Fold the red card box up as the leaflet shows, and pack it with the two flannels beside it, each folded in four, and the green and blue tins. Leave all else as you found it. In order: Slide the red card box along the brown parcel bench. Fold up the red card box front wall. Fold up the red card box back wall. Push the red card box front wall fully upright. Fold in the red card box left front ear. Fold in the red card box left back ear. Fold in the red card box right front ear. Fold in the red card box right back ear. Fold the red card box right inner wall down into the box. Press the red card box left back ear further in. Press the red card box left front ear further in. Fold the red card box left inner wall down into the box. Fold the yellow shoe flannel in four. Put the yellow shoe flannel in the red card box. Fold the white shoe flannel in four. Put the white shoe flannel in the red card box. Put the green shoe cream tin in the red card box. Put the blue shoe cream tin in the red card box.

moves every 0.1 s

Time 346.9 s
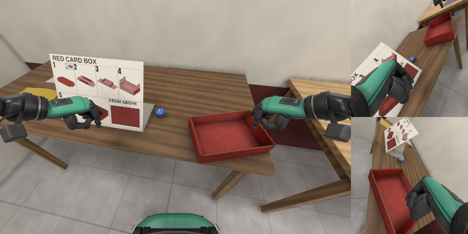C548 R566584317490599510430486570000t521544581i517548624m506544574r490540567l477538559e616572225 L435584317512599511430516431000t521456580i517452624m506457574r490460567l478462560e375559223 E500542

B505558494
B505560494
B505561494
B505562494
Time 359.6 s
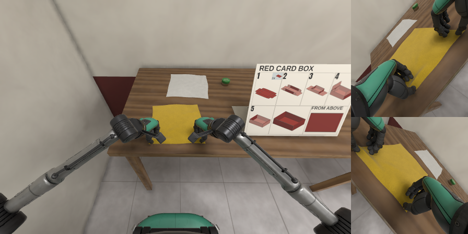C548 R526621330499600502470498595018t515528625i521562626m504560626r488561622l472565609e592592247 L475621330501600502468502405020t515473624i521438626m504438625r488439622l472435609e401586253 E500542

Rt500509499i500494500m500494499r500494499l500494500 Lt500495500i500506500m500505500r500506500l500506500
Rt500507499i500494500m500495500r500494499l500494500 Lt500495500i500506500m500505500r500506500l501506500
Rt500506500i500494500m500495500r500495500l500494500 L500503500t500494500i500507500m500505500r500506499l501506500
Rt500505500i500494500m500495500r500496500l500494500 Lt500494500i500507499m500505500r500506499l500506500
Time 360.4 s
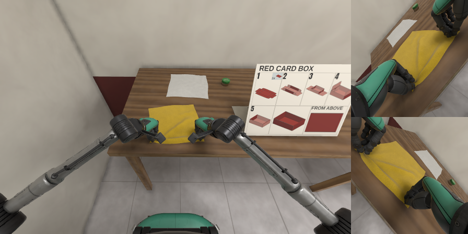C548 R526621330499600502470498595000t514540626i522550625m504548626r488548622l472550610e592592247 L475621330501600502468502405000t515465626i522450626m504452626r488453622l472450610e401586253 E500542

R501504501i500499499m500499499 Lt502481493i499511495m501505497
Rt502521493i498489496m500494497 Lt504467485i497518492m501509495
Rt504535484i497482492m501490495 L500504500t506457477i496522488m501512494
Rt506543476i497476488m501488493
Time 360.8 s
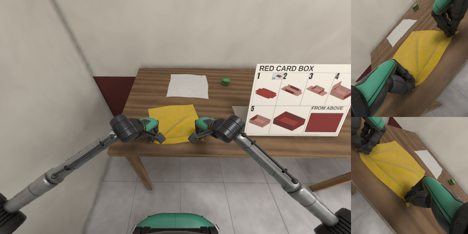C548 R526621330499600502470498595000t515546625i522550626m506546625r488547622l472549610e592592247 L475621330501600502468502405000t516463625i522450626m504454625r487453622l472451609e401586253 E500542

L500503500
Rt505538478 L500503500
Lt505460478
L500504500
R501503500
hold
R501504500
hold
hold
hold
hold
L500503500
hold
hold
L500504500
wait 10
R501501501 L500501500
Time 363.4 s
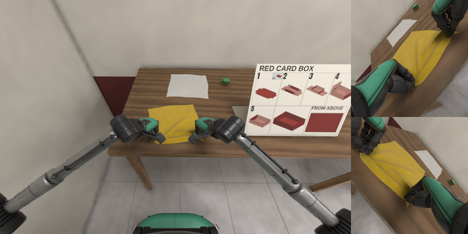C548 R526621330499600502470497595000t514548624i522550626m505546625r488547622l472549610e592592246 L475621330501600502468502405000t516462625i522449626m504454625r487453622l472451609e401586253 E500542

R501497501499500499500 L500498500
R501494501 L500494501
R500490501 L500491501
R500489502 L499490501
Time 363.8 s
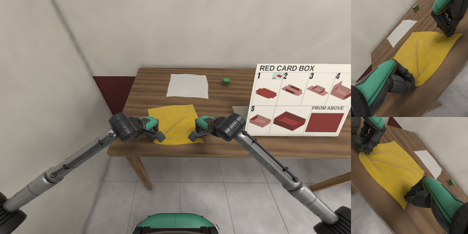C548 R526619330500600501470499595000t514548624i522550626m505546625r488547622l472549610e592592247 L475619329501600501468502405000t516462625i522449626m504454625r487453622l472451609e401586253 E500542

R500489503 L499490502
R499490504t501496500i499500499m499504500r500504500l500504500 L499490503
R499491505499501500500 L500490503
R499491506i499499499r500503500 L500491504
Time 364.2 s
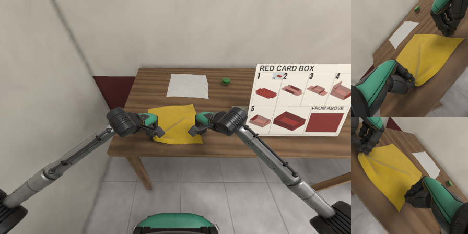C548 R526615332500600501470499595000t515546624i522552626m504548624r488549621l472551610e591592250 L475615330501600502468502405000t516461625i522449626m504454625r487453622l472451609e401585255 E500542

R499492506t503521490i498486494m500496498 L500491505
R499494505t503525488i498484494m501495498 L499493505
R499494505t502515493i499489496m500498499 L499495504
Rt501503498i500494498m500501500 L499497502
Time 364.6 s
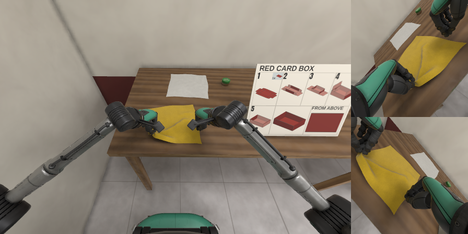C548 R525611334500600501471499596000t514548623i522553626m504548624r488551622l472553610e589591253 L475611332501600502468502405000t516461625i522449626m504454625r487453622l472451609e402585257 E500542

Rt500497500i500497499m499502501
R500500500
Rt500500499
hold
hold
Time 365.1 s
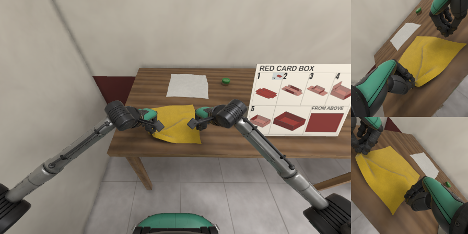C548 R525611335500600501470499596000t514544623i522552626m503549625r488551622l472553610e589591253 L474611333501600502468502405000t516461625i522449626m504454625r487453622l472451609e402584257 E500542

R498501498500500499500t500499500i501500500m499503501r500502500l500502500
R496503497499500499500t500490501i500509501m500510501r500509501l499509500
R494504496t500480501i501513500m499519502r500516501l500517500
R494504496499500500500t500479501i500518501m500516501r500518500l501513500
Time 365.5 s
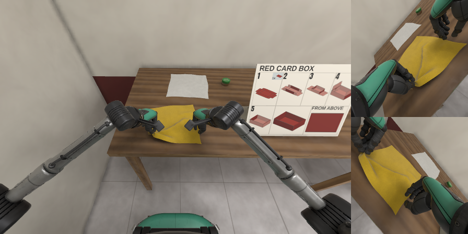C548 R523613333501600500471501596018t514530624i523562626m502564627r487563622l472566610e588592253 L474611333501600502468502405000t516461625i522449626m504454625r487453622l472451609e402584257 E500542

R495505496498500500500t500486500i499513499m501512499r500511499l501510500
R495507496498500499500r500506499l501506499
R496508496t501499500r500502500
R498508497499500500500
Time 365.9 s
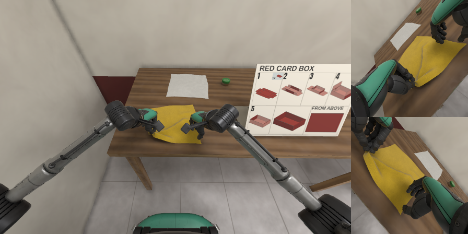C548 R522615332501600498470503595036t514521624i522572625m503571625r487572621l473573609e587593253 L474611333501600502468502405000t516461625i522449626m504454625r487453622l472451609e402584257 E500542

R500508498l500501500
R500507499t500501501i500499500
R500507499
R500506499
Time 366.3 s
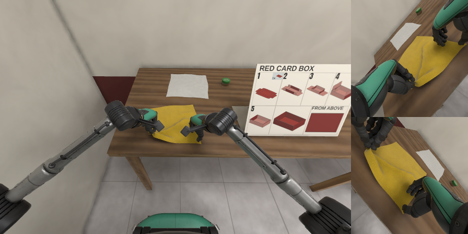C548 R521619331501600497471503596035t515522625i521571625m504572625r487572622l473574609e587593252 L474611333501600502468502405000t516461625i522449626m504454625r487453622l472451609e402584257 E500542

R500504500
hold
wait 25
R500501499
R500503499
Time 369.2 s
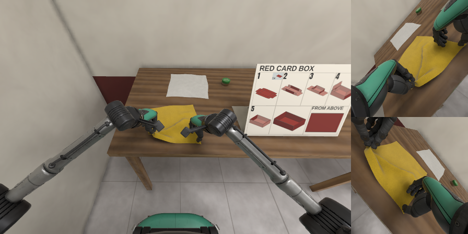C548 R521620331501600497471503596034t515522625i521571625m504572625r487572622l473574609e587593251 L474611333501600502468502405000t516461625i522449626m504454625r487453622l472451609e402584257 E500542

R500503500
R500503500
R500503500
R500504499
